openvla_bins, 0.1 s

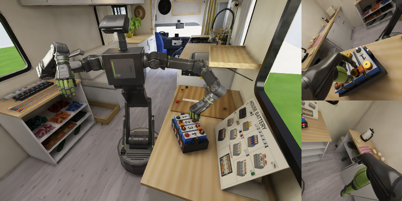R -423 -60 753, 6 83 56, 32 51 -79, 96, tips 15 -12 123, 21 106 124, 4 106 125, -13 107 122, -28 104 102. L 276 111 858, 6 83 55, 99 -14 9, 4, tips -1 -33 125, 30 -59 126, 6 -45 70, -10 -41 62, -22 -40 56. Base. Camera 726, -7 -83 -56

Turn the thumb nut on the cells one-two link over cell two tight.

128 128 128 128 128 128 255 128 128 128 128 128 128 128 128 128 128 128 128 128 128 128 128 128 128 128 128 128 37 133 130 128 124 126 128 128 128 128 128 128 128 128 128 128 128 128 128
